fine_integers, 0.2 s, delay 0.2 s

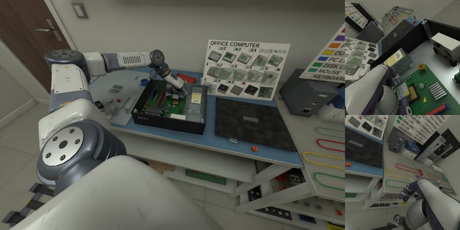R 423 -268 186, 0 0 -100, 100 0 0, 37, tips 15 20 124, 24 73 125, 6 73 125, -10 40 66, -22 39 60. L 501 429 52, 0 0 -100, -56 83 0, 20, tips 17 -23 107, 17 -70 108, 6 -45 63, -11 -43 56, -22 -42 51. Base. Head 45 48. Camera 106 56 508, 47 48 -74, 71 -70 0
42283,-26805,18643,-22199,-22209,49,3738,1453,2037,12397,2388,7257,12515,638,7292,12511,-991,4004,6596,-2159,3900,5963,50102,42903,5170,-9112,30062,8,1989,1664,-2254,10693,1683,-7010,10838,620,-4476,6297,-1052,-4258,5571,-2188,-4202,5056,0,0,0,7895,8372

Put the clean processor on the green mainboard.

42279,-26821,18636,-22199,-22207,49,3744,1463,2035,12398,2369,7277,12497,642,7307,12516,-999,4021,6546,-2133,3911,5928,50189,42902,2609,-9231,29983,-112,481,1676,-2844,10517,1775,-6402,10636,621,-4484,6299,-1076,-4284,5542,-2113,-4119,5104,-16,11,2,7873,8372
